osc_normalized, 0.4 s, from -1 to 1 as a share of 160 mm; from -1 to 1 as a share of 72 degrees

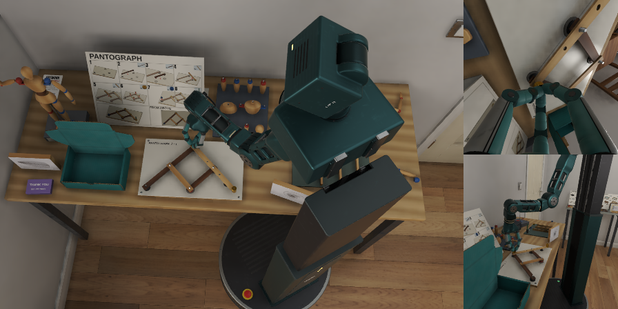R 436 153 862, -15 42 -90, -31 84 44, 0, tips 0 -3 150, 9 5 153, -9 5 152. Base. Camera -245 355 2328, 36 -19 -92, -48 -88 0

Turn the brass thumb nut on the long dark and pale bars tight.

[-0.010, 0.000, -0.001, 0.000, 0.004, -0.647, 1.00, 0.000, 0.044, -0.020, -0.043, -0.023, -0.032, 0.037, -0.020, -0.029, 0.000, 0.000, 0.000]
